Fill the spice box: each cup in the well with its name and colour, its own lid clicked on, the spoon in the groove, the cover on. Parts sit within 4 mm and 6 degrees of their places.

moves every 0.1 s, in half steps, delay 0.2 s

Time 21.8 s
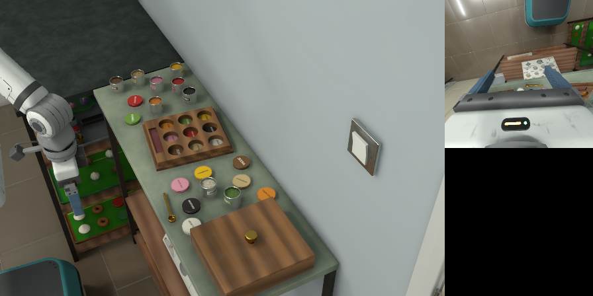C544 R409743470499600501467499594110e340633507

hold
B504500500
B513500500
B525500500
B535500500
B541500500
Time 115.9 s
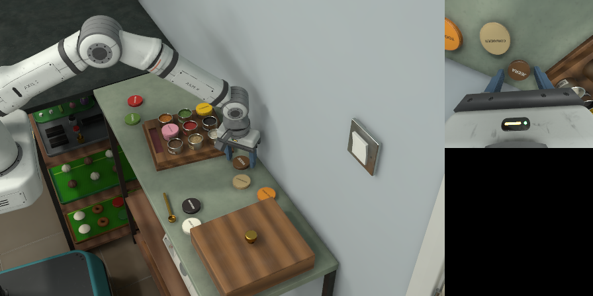C544 R504797545505599509411500546064e425684536

R500500500500500500473
hold
hold
hold
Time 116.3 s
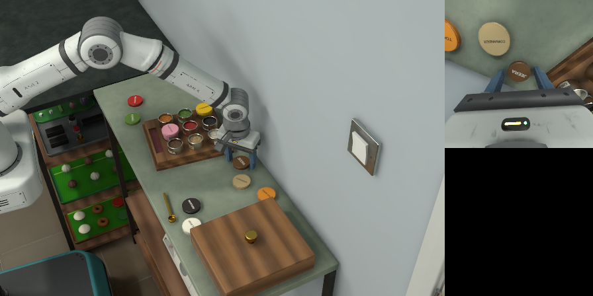C544 R504798546505599509411500546057e425684536

hold
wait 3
R497476500
R494450501
R485420503504500498500
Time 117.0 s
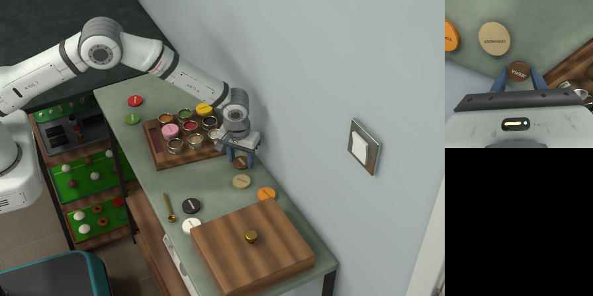C544 R504798545505599509411500546049e425683536

R472408506507500498500
R454410510508500496500
R436426513508500496500
R417448518508500496500
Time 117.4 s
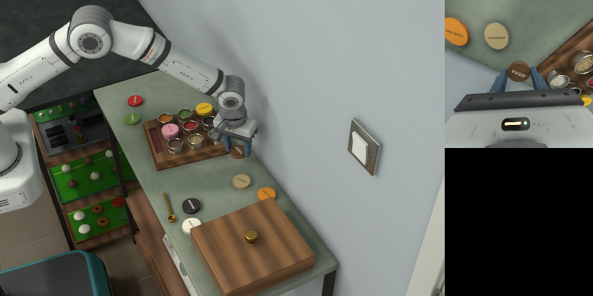C544 R501782546506599512411500546049e417670535

R403466520508500496500
R390484523508500496500
R385494523508500499500
R385502523508500499500
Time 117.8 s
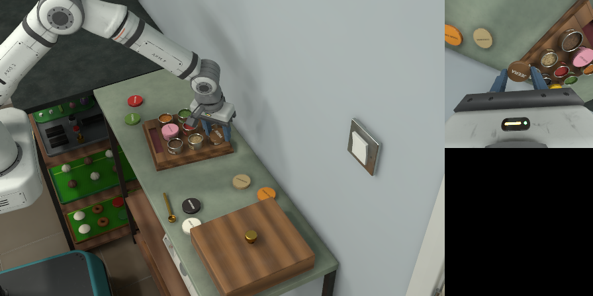C544 R484772550510598517412501547049e403654535

R394506521507500498500
R419510515504500498500
R447514509
R476514504
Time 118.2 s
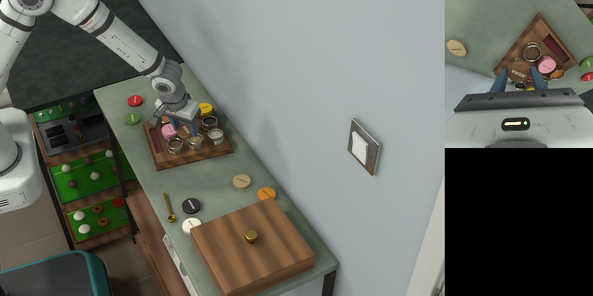C544 R462773555512597522412501547049e391645536

R493512502
hold
R500502500
hold
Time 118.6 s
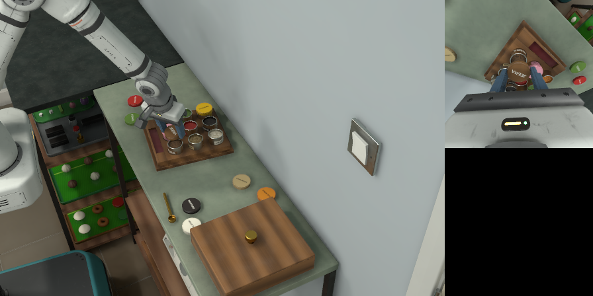C544 R457775556512597522412500547049e391645536

hold
hold
R500528497
R498552496
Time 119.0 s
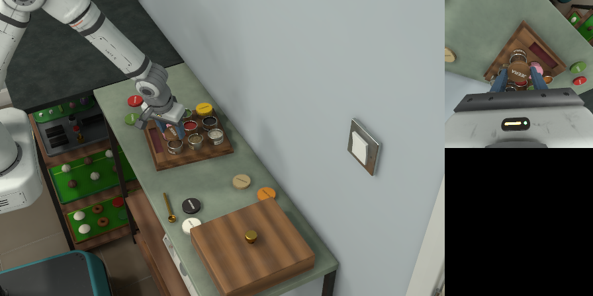C544 R457775555512597522412500547049e391645536

R498552496
R501528498501500498500
R502510504
R503504510
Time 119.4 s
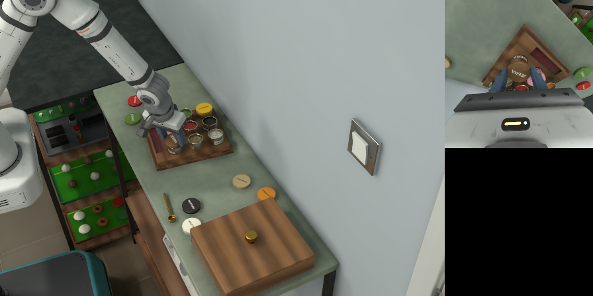C544 R457783555512597522412500547049e397649536

R504504508
R502506504
R500510500
R500514497
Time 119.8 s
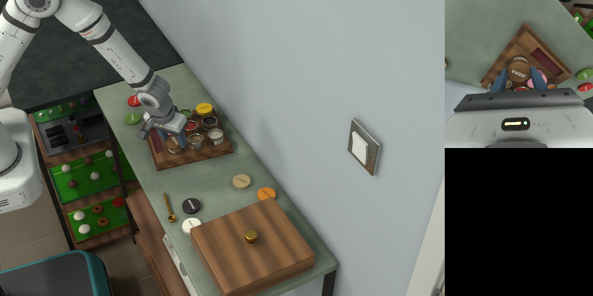C544 R457784556512597523412500547049e398650537

R500512497
hold
hold
R498508499499500502510
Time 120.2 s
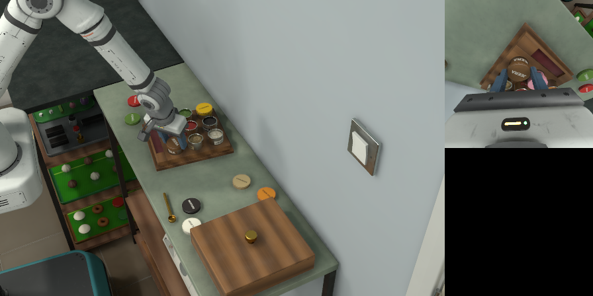C544 R457786556513596523412501547049e398651537

R498508499499500502508
hold
hold
R500496500499500502500
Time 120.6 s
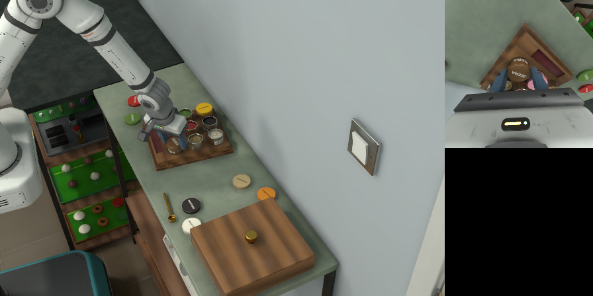C544 R457787556512597523412500547058e399651537

R499484502489500507500
R502474501476500514500
R500476500466500517500
R500490497468500515500
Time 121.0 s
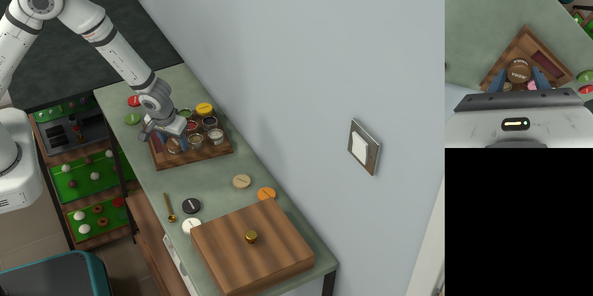C544 R457785556509598518412499547057e398650539

R500498497477500510500
hold
hold
R498500499500500500475
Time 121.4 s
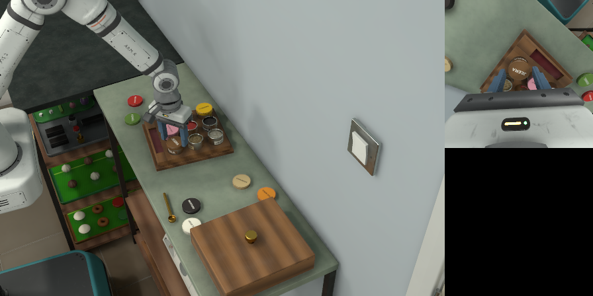C544 R457783556500600500411500546057e398652544

hold
R500500500
hold
hold
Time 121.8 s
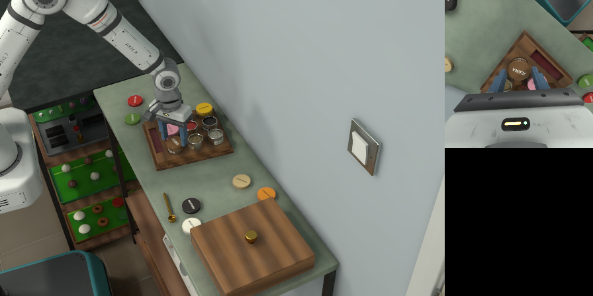C544 R457783556500600499411500546045e398652544

hold
R500502500
R500508500
R500516500
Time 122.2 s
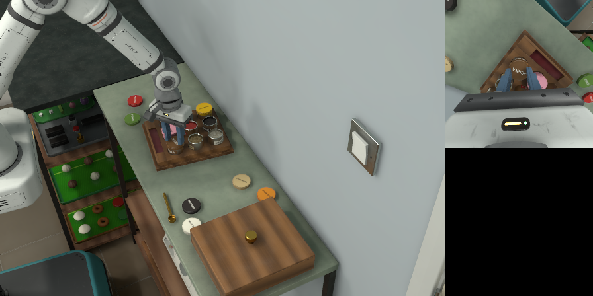C544 R457783556500600499411500546032e398652544

R500526500
R500534500
R500536500
hold
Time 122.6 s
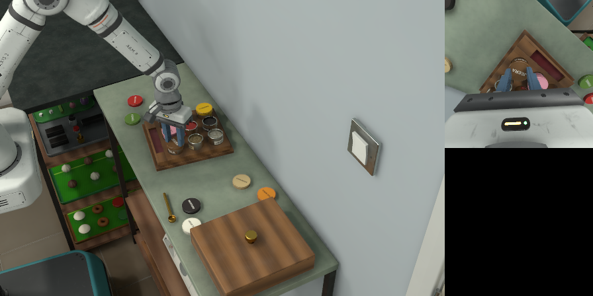C544 R457784556500600500411501546032e400653544

hold
R500506500
R495482506500500500532
R470474535500498500500
R438476566501496498500
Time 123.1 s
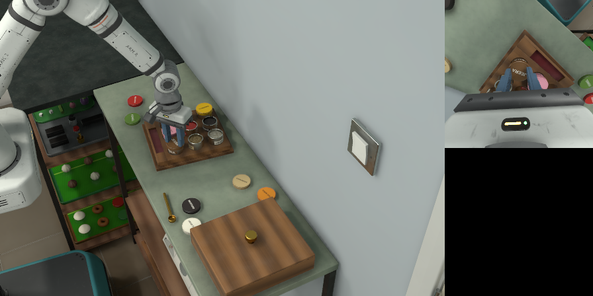C544 R457784556499600500411500546032e398652544

R422490586500494500500
R423498587500494500500
R425500586
R423500584502496501500
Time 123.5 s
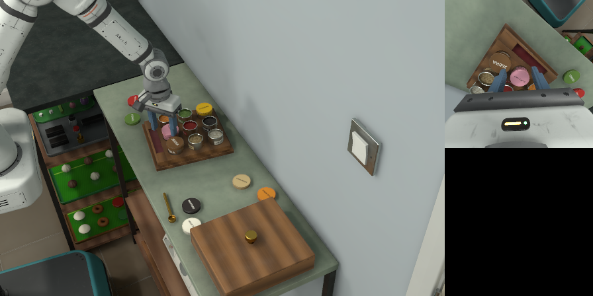C544 R446781569500600500410500544063e390647551

R422504586502494501500
R426508584502494501500
R431520578500494500500
R441532568
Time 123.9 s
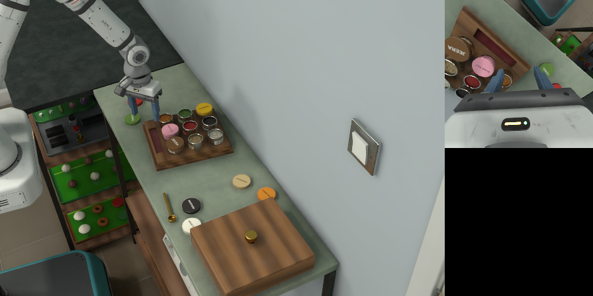C544 R430781586500600500409500541064e383645560

R460538545502498501500
R480536522
R495524506
R499516502
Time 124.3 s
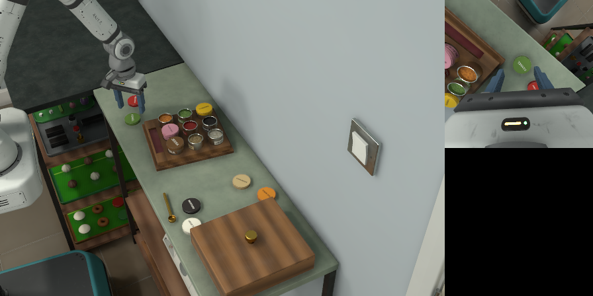C544 R420787598500600499408500539064e382648568

hold
hold
hold
R500518500
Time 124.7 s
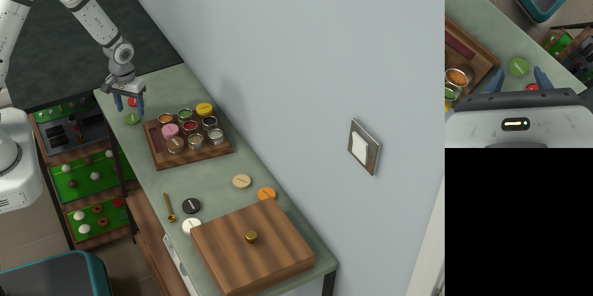C544 R420790598500600500408500539064e383650569

R499536502
R499540502
R502530501
R498516499
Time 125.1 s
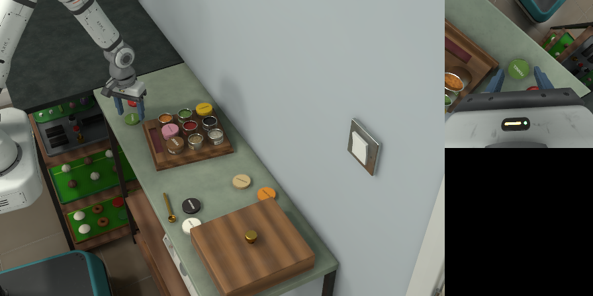C544 R420795598500600500408500539064e386653572

hold
R500500500
R500500500500498500473
hold
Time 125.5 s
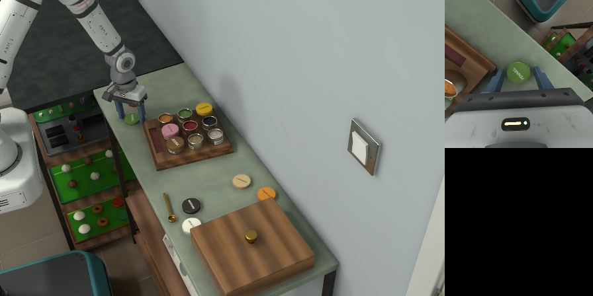C544 R420797598500600500408500539064e387654573

R500500500
hold
hold
hold
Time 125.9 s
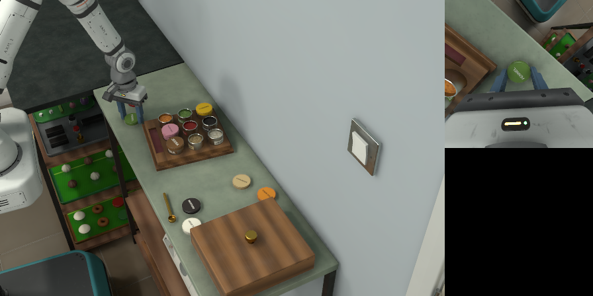C544 R420797598500600500407500538049e388654573

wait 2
R501478498
R504456498
R512428497504502498500
R521416496505502497500
R537416491508502496500
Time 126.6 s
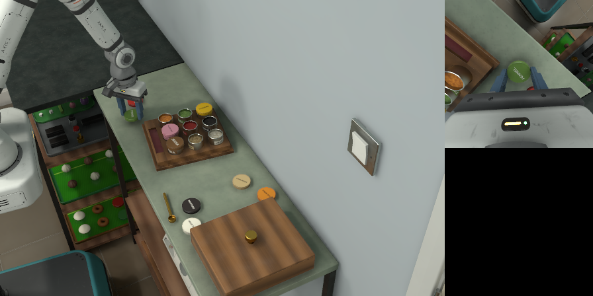C544 R421790598500600501408500538049e384650569

R553428488508504496500
R572446486508506496500
R586462484508506496500
R600480480508506496500
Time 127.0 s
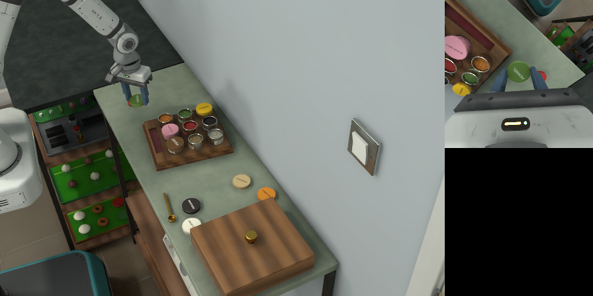C544 R431775596503600507409500541049e380643560

R608492476508506496500
R608500476507506495500
R599504479507506495500
R574508484
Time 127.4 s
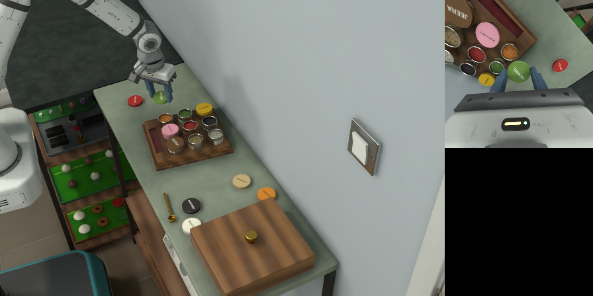C544 R451773591505599512410499544049e389647556

R547512489501504498500
R521512496
R506510499
R500506500
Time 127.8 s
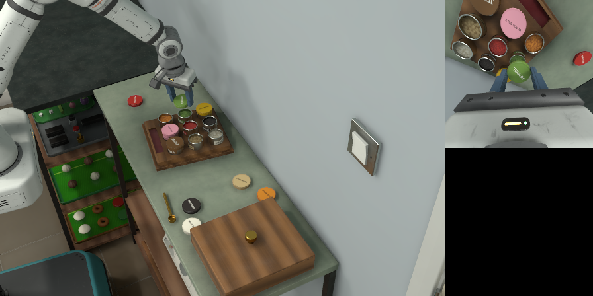C544 R462775589507599513412500547049e395652555

hold
hold
hold
R497526498
R498550496
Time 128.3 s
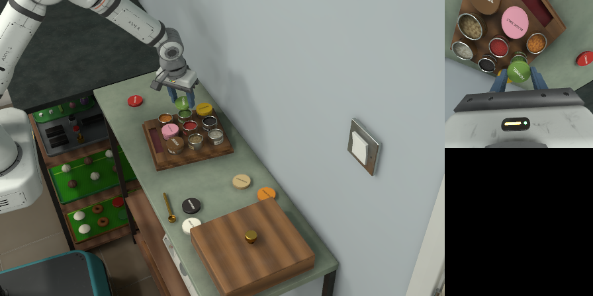C544 R463776589507599513412500547049e396652555

R498552496
R500530500
R501510506
R504504511
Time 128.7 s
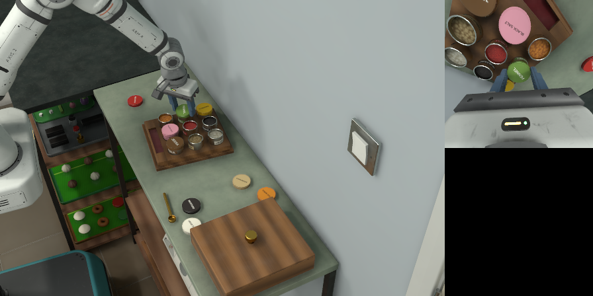C544 R462784588507599513412500547049e399656557

R504504508
R502506501
R500510500
R500514497
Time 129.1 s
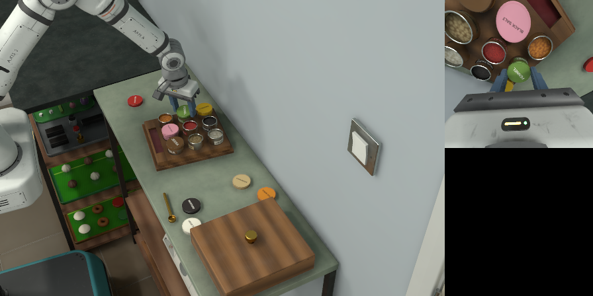C544 R463785590507599513412500547049e400657558

hold
hold
hold
R498508499500500500510
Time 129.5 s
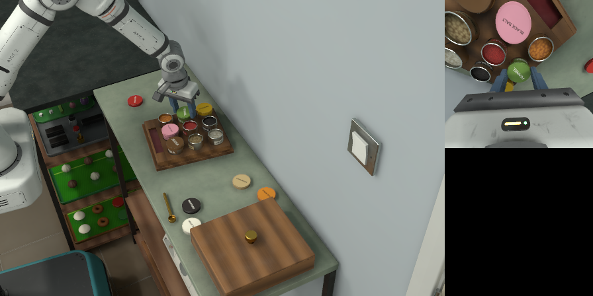C544 R463786589507599513412500547049e401658558

R498508499500500500508
hold
hold
R500490500496500502500
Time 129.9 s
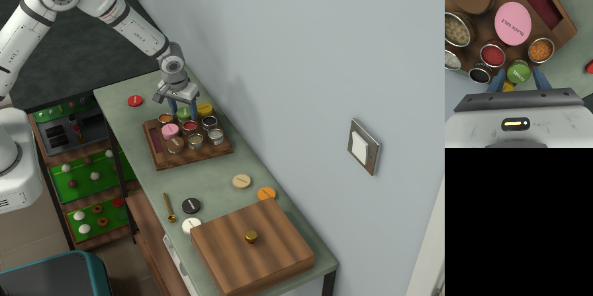C544 R463787589507599513412500547057e401658558

R500478500489500507500
R502474501483500509500
R500482500480500509500
R500492500484500508500
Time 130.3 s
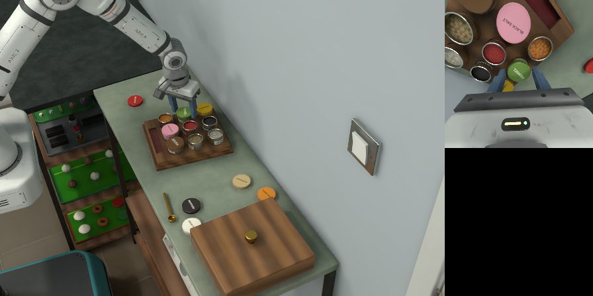C544 R463784589503600507412500547057e400658559

hold
R500500497
hold
R500500500500500500475
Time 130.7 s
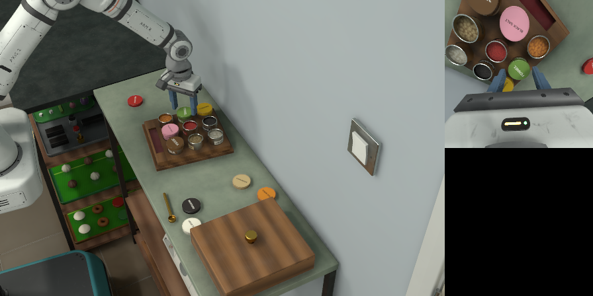C544 R463783589500600500412500547057e401659561

hold
hold
hold
hold
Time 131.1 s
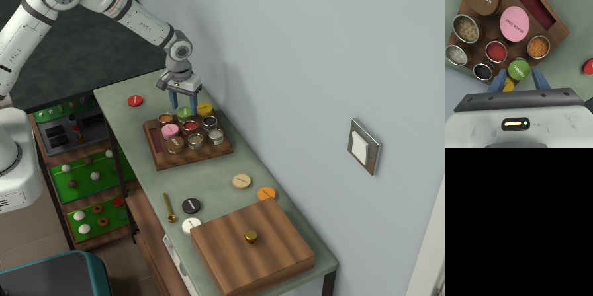C544 R463783589500600500412500547047e401659561

hold
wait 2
R500504500
R500512500
R500522500
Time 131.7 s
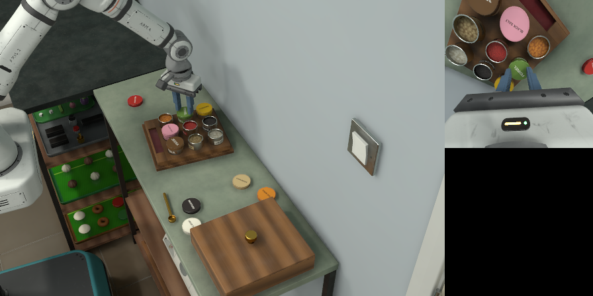C544 R463783589500600500412500547032e401659561

R500530500
R500534500
hold
R500534500
